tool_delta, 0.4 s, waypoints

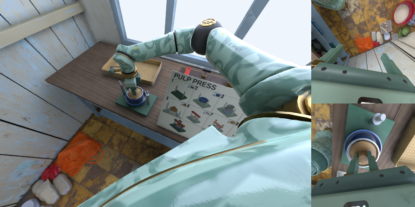R -117 457 368, 1 100 -1, -9 1 100, 25. L -599 226 -123, 0 100 0, -88 0 -47, 110. Base. Head -28 58. Camera 556, 0 85 53, 100 0 0

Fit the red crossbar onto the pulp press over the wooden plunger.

R500500494500500500513 L500500500 B500500500 E501500
